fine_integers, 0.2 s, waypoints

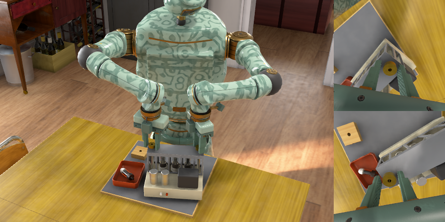R 575 -69 168, -1 0 -100, 31 95 -1, 33. L 574 94 169, -1 0 -100, 89 45 0, 33. Base. Camera 1740 94 1042, -84 -8 -53, -9 100 0
57474,-6947,16795,-4938,-30974,82,3298,57403,9433,16938,-16435,-26702,32,3295,0,0,0

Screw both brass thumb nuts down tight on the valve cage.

57457,-6880,16836,-4770,-30994,85,3298,57418,9383,16945,-16380,-26724,11,3295,1,5,3
